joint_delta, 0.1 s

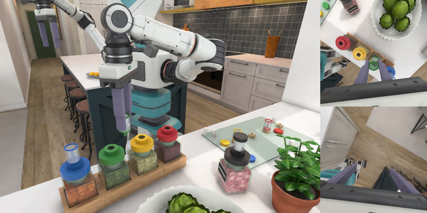R joints -5 136 35 80 -43 116 -161, 341 -375 408, 0 0 -100, 0 -100 0, 128. L joints 125 49 -104 76 -71 108 -37, 493 352 254, 0 0 -100, 89 45 0, 32. Torso joints 390. Base. Camera 794 726 500, -71 -58 -39, -63 77 0

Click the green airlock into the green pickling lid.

L472466503497502471527490 B500500500
